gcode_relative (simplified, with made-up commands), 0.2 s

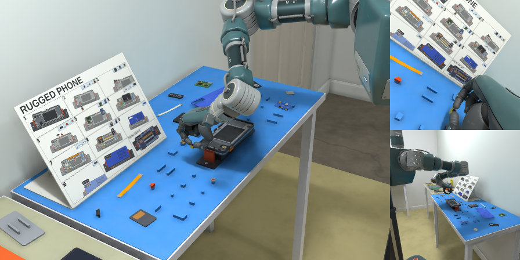R 506 -37 76, 15 -9 -98, 82 -54 18, 0, tips 17 35 106, 19 55 108, 7 45 63, -10 42 56, -22 41 51. Base. Camera 422 1121 799, 6 -86 -50, -100 -5 -3

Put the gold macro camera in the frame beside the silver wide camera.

G91 G1 X-18.7 Y-43.1 Z-1.8 A0.2 B0.2 C0.0 S0.0
